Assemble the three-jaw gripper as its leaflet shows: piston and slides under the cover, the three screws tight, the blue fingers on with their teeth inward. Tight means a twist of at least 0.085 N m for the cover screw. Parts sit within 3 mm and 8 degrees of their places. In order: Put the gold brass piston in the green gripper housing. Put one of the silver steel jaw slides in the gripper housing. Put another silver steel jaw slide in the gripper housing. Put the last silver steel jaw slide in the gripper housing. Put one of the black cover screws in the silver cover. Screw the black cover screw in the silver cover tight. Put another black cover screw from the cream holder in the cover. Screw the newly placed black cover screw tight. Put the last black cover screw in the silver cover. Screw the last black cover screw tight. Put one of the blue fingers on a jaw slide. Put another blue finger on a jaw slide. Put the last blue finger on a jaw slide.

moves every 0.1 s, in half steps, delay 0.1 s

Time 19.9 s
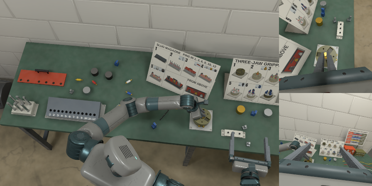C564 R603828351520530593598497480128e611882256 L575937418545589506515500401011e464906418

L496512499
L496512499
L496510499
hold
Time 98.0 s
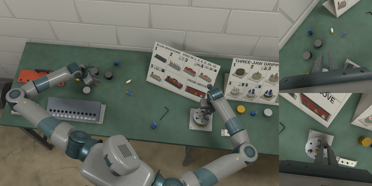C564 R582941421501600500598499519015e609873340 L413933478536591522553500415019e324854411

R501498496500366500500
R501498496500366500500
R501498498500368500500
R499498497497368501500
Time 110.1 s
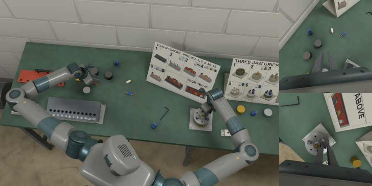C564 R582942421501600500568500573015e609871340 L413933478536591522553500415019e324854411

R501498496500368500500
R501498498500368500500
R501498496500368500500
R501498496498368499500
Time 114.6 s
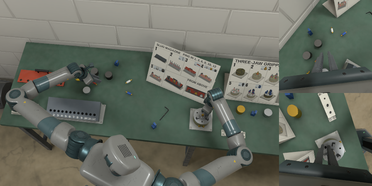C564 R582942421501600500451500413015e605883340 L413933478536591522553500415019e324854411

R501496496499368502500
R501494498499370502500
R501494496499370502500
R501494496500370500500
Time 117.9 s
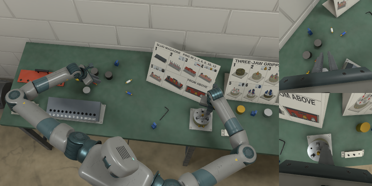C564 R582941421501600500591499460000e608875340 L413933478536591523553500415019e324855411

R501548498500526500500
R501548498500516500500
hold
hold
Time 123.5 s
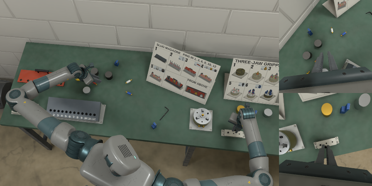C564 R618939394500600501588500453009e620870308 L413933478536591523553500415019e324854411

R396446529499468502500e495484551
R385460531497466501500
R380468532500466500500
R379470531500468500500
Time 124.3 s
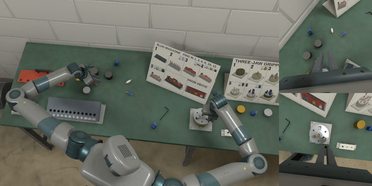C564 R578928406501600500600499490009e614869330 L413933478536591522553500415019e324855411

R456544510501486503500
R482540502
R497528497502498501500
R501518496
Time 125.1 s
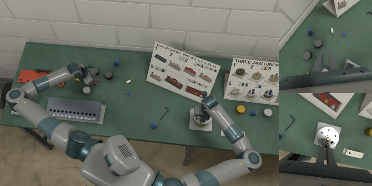C564 R572936408500600500600500497009e612874332 L413933478536591522553500415019e324855411

hold
hold
R501500496
R502500494
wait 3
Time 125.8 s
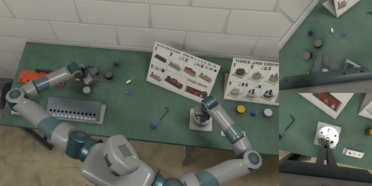C564 R572937408500600500600500497009e612874332 L413933478536591522553500415019e324855411

hold
R501502496
R501506496
R501508496
R501506496
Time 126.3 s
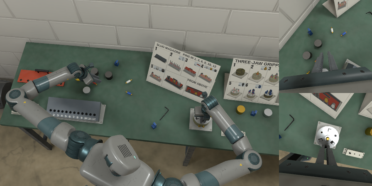C564 R572938407500600500600500497009e612875332 L413933478536591522553500415019e324855411

R501508498
R501510498
R501512498
R501512498
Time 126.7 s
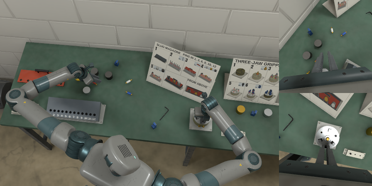C564 R572940407500600500600500497009e612876332 L413933478536591522553500415019e324855411

R501512498
R501512496
R501510496
hold
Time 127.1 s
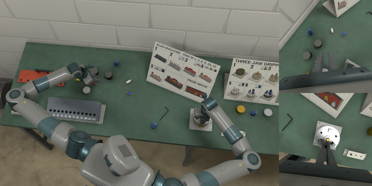C564 R573941408500600501600500497009e612876331 L413933478536591523553500415019e324855411

R501500498
hold
hold
hold
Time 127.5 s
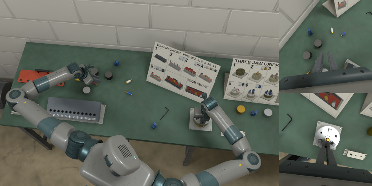C564 R573941408500600500600500497009e612876332 L413933478536591522553500415019e324855411

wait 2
R501500496500506500500
R499500496500544500500
R499502497500586500500
R499502497500614500500
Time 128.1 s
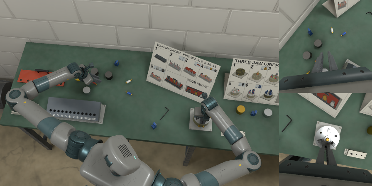C564 R572941408500600500598500482009e611878332 L413933478536591522553500415019e324855411

R499502497500622500500
R499502497500626500500
R501502498500626500500
R501502498500628500500
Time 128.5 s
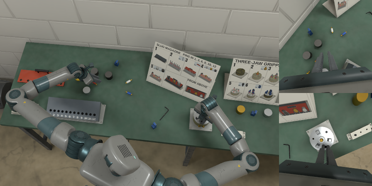C564 R572941408500600500559500420009e610882332 L413933478536591522553500415019e324855411

R501502498500628500500
R501502498500628500500
R501502498500626500500
R503502497500626500500e488522504
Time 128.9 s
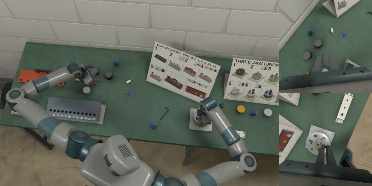C564 R572941408500600501485501401009e608887332 L413933478536591522553500415019e324855411

R503502497500620500500
R501502496500584500500
hold
hold
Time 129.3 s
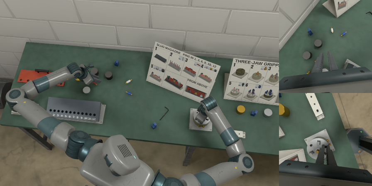C564 R572941409500600501429501430009e606890332 L413933478536591522553500415019e324855411

R502502494497502501500
hold
hold
R501498496500500500500
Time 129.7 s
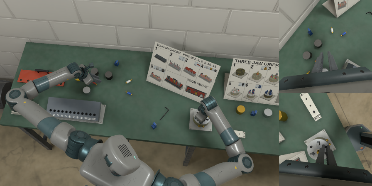C564 R572941409500600500427500431009e606890332 L413933478536591522553500415019e324855411

hold
hold
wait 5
R501498496500492500515
R501500496500454500506
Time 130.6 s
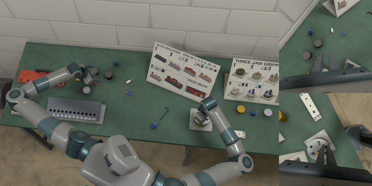C564 R572941409500600500428500431016e606890332 L413933478536591522553500415019e324855411

R502500494500412500500
R502502501500382500500
R497500503500370500500
R497498501500368500500
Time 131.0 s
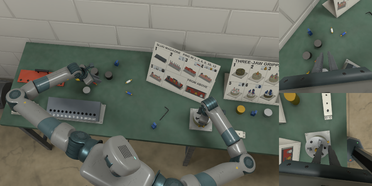C564 R573942408500600500482500402023e608886332 L413933478536591522553500415019e324855411

R499496497502368501500
R499496496502368501500
R501498496500368500500
R503498497500368500500
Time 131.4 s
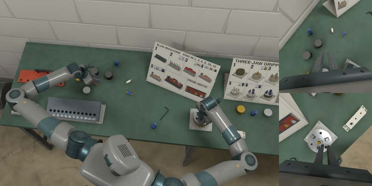C564 R572941408501600500560500420015e610881332 L413933478536591523553500415019e324855411

R503500499499368502500
R501498496499368502500
R499498497499368502500
R499498496500368500500
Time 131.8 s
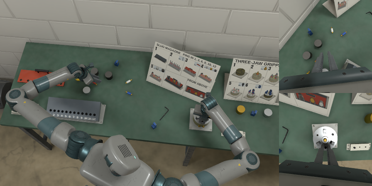C564 R572941408500600499599500489015e611878333 L413933478536591522553500415019e324855411

R501498496502370501500
R501498496501370503500
R501498496499368502500
R501498498500368500500e504476506
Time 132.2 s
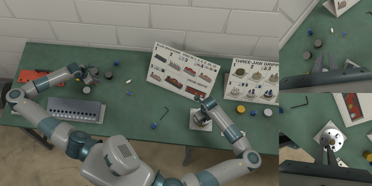C564 R572941408500600500576500565015e612874333 L413933478536591522553500415019e324855411

R501498498500368500500
R503498499500370500500
R501498496499370502500
R501498496500368500500
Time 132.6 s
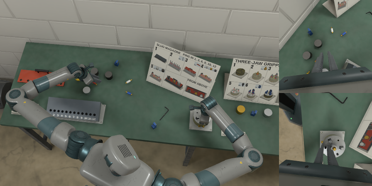C564 R572941408500600500505500600015e613870333 L413933478536591522553500415019e324854411

R501498496500368500500
R501498496500368500500
R501498496500376500500
R501498498500414500500
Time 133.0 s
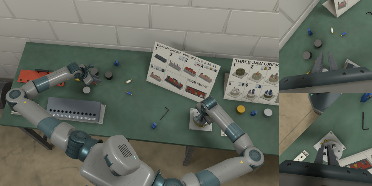C564 R573941408500600500431500573015e613868333 L413933478536591522553500415019e324854411

hold
R501498498500488500500
hold
hold
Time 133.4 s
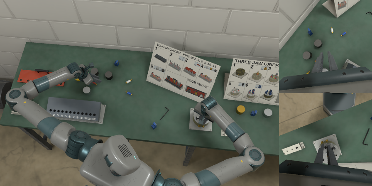C564 R573941408500600500419500558015e613867334 L413933478536591522553500415019e324854411

R501498496500544500485
R501500498500590500500
R501500496500622500500e497512501
R501500496500630500500
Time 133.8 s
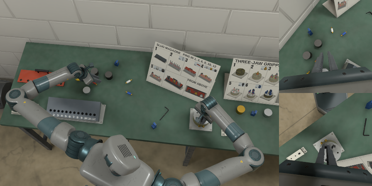C564 R572941408500600500451500587009e613868333 L413933478536591522553500415019e324855411

R501500496500632500500
R501500496500632500500
R501500496500632500500
R501500496500632500500
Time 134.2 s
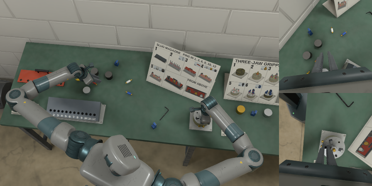C564 R572941408500600500530500595009e613871333 L413933478536591522553500415019e324855411

R502500494500632500500
R502500494501632498500
R502500494501632498500
R502500494500632500500
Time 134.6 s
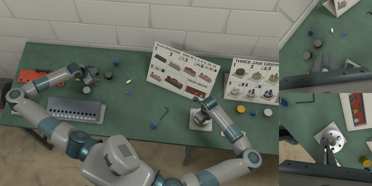C564 R572941408500600500590500543009e612875332 L413933478536591522553500415019e324855411

R502500494500632500500e493516502
R500500494500630500500
R500500494498630499500
R500500494500632500500
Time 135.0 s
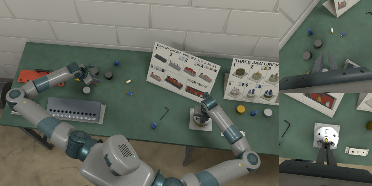C564 R573941408500600500593500464009e611878332 L413933478536591522553500415019e324854411

R500500494500632500500
R500500494500632500500
R499500496497630501500
R499500496497632501500
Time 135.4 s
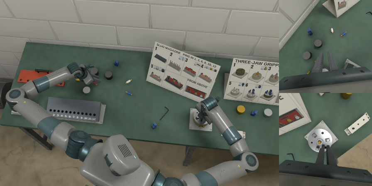C564 R573941408500600500538500407009e610883331 L413933478536591522553500415019e324854411

R499500496500632500500
R499500496500632500500e490522503
R499500496500630500500
R499500496500624500500
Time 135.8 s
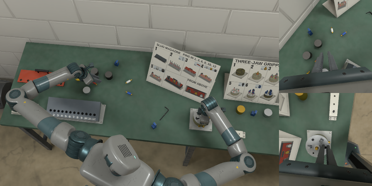C564 R573941408500600500458500409009e608887331 L413933478536591522553500415019e324855411

R499500496500586500500
hold
hold
R499500496500502500500
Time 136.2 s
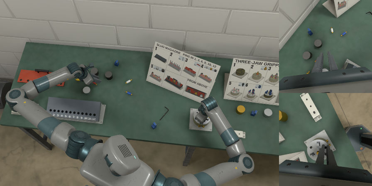C564 R573941408500600500427500431009e607889331 L413933478536591522553500415019e324855411

hold
hold
R499500496499454502514
R499500496499408502506
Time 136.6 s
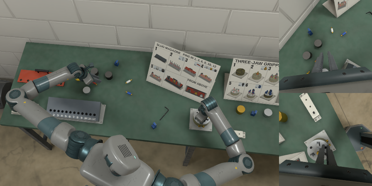C564 R572941408500600500432500427023e607889331 L413933478536591522553500415019e324855411

R501498498500376500500
R498498499500368500500
R500496500500368500500
R501498498500368500500
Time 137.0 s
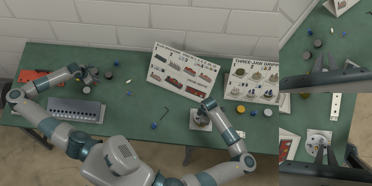C564 R572941408500600499503499400015e609884332 L413933478536591522553500415019e324855411

R501498498502368501500
R501498496500368500500
R503498497499370502500
R501498498499370502500
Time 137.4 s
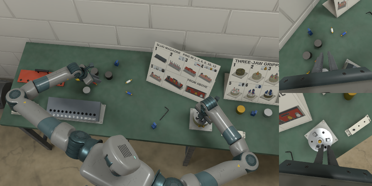C564 R573941408500600500575499434015e610880332 L413933478536591522553500415019e324855411

R501498498499368502500
R499498497502368501500
R501498496502368501500
R501498496500368500500e504476506
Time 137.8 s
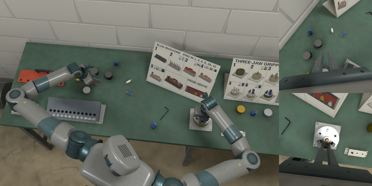C564 R572941408500600500600500509015e611877332 L413933478536591522553500415019e324855411

R501498496500368500500
R501498498499370502500
R501500498499370502500
R501498498500368500500
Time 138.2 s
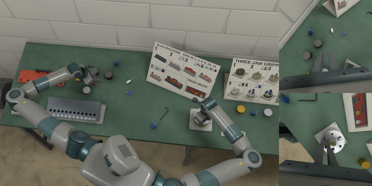C564 R572941408500600500562500579015e612873333 L413933478536591522553500415019e324855411

R501498496500368500500
R499498496500368500500
R501498496499370502500
R501498498499368502500
